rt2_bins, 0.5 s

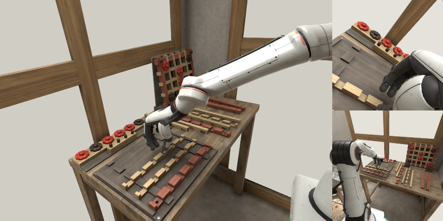R 654 143 73, 5 0 -100, 99 -14 5, 26, tips 21 43 177, 34 89 178, 9 90 178, -14 57 94, -30 56 84. Base. Camera 286 625 524, 50 -75 -44, -84 -53 -6

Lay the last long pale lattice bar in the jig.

0 124 58 134 130 131 61 245 129 143 123 127 121 126 128 121 125 128 128 126 128 128 126 128 128 128
